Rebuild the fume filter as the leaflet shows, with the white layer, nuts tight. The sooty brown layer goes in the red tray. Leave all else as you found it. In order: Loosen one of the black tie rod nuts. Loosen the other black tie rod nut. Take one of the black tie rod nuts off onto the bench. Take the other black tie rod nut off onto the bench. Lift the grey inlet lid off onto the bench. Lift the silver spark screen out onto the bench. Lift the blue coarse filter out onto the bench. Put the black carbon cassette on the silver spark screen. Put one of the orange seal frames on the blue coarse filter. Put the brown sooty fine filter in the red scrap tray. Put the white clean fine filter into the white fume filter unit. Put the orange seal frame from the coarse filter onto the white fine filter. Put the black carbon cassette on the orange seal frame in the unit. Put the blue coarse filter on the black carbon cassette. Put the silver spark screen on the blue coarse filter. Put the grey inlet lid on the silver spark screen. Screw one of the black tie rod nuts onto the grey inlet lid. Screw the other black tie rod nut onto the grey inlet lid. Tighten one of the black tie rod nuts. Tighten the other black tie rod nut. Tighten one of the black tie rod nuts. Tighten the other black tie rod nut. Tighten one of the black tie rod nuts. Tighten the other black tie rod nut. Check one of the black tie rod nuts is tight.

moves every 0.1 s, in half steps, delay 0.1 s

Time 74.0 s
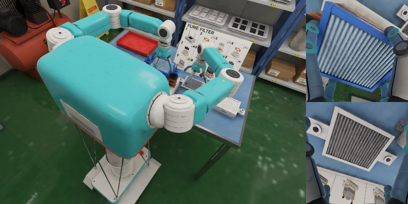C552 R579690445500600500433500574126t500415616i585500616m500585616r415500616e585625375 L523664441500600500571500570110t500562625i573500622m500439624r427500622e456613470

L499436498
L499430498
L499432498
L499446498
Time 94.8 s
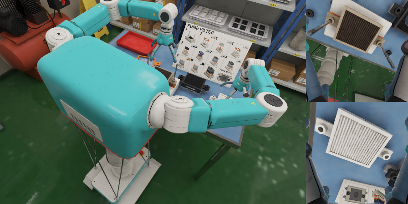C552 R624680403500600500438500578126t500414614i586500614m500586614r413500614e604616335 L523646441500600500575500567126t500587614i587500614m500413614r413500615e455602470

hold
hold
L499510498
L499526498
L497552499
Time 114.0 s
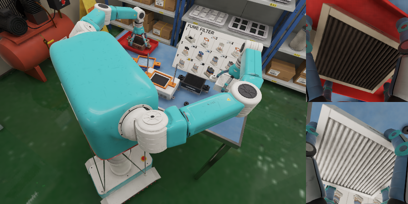C552 R610659404500600500433500575126t500426622i561500624m500575621r438500624e579608338 L485700550500600500574500567126t500579620i584500617m500421619r416500617e434626501

Ri468504500r533504500 L496432481
Ri468504500m501478507r533504500 L494426462500498500500
Ri468504500m501478507r533504500 L492432437500496500500
Ri468504500m501478507r533504500 L489448418497496501500
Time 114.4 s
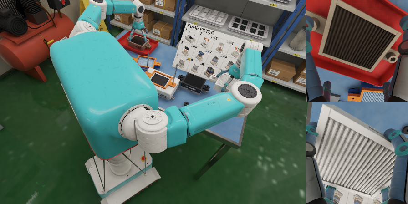C552 R610659404500600500433500575126t500426622i561500624m500575621r438500624e579608338 L484687546500600501575499566126t500581618i582500617m500419618r418500617e428618502

Ri468504500m501477506r533504500 L487460419497496501500
Ri468504500m501477506r533504500 L489466430500496500500
Ri468504500m501477506r533504500 L491476448500496500500
Rt500516505i468504500m501478506r533504500 L495484468
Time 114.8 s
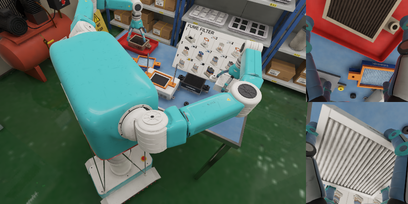C552 R610659404500600500433500575126t500426622i561500624m500575621r438500624e579608338 L482678530500600501573499568126t500581618i582500617m500419618r418500618e416610501

Ri468504500m501478506r533504500 L497492486
Ri468504500m501478507r533504500
Ri468504500m501478507r533504500 L498496499
Ri468504500m501478507r533504500
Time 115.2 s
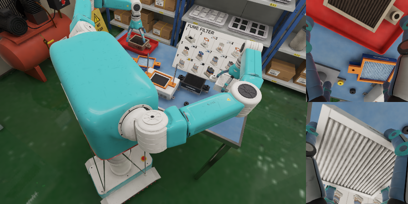C552 R610659404500600500433500575126t500426622i561500624m500575621r438500624e579608338 L481676526500600501573500569126t500581618i582500617m500419618r418500618e414608501

Ri468504500m501477506r533504500
Rt500515505i468505500m501477506r533504500
Ri468505500m501477506r533504500
Ri468504500m501478506r533504500 L497498501
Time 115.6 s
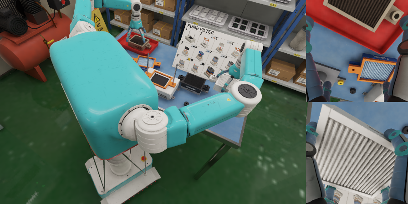C552 R610659404500600500433500575126t500426622i561500624m500575621r438500624e579608338 L481676526500600500573500569126t500581618i582500617m500419618r418500618e414608501

Ri468504500m501478506r533504500
Ri468504500m501478506r533504500
Ri468504500m501478506r533504500
Ri468504500m501478506r533504500
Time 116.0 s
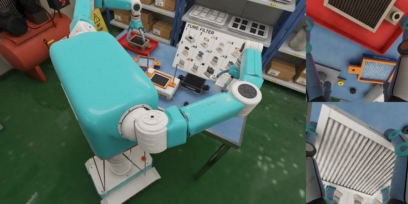C552 R610659404500600500433500575126t500426621i561500624m500575621r438500624e579608338 L481676526500600500573500569126t500581618i582500617m500419618r418500618e414608501

R499496497i468504500m501478506r533504500
R499496494i468504500m501478506r533504500 L501496498 B500500502
R500496493i468504500m501478506r533504500 L504496498 B500500505
R500496493500502500500i468504500m501478506r533504500 L506496499 B500500508
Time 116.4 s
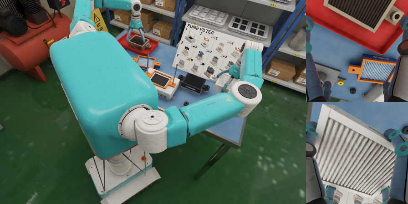C552 R610659403500600500433500575126t500426621i561500624m500575621r438500624e579608338 L481676526500600500573500569126t500581618i582500617m500419618r418500618e414608501

R500496493i468504500m501478506r533504500 L506498499500502500500 B500500511
R499494490500502500500i468504500m501478506r533504500 L507498497 B500500514
R502496487500502500500i468504500m501478506r533504500 L512496496500502500500 B500501516
R504496481500504500500i468504500m501478506r533504500 L520496499500504500500 B499501517
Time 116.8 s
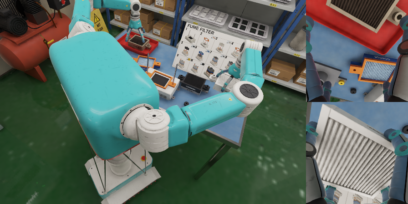C552 R609659405500600500433500574126t500426621i561500624m500575621r438500624e581608339 L479676526500600500572500570126t500581618i582500617m500419618r418500618e412609500

R507496476500506500500i468504500m501478506r533504500 L528498498500506500500 B499502518
R507496470500506500500i468504500m501478506r533504500 L532498496500506500500e531504508 B500503519
R508496466500506500500i468504500m501478506r533504500 L536496499500506500500 B500504520
R510498465500508500500i468504500m501478506r533504500 L541496499500508500500 B499505521
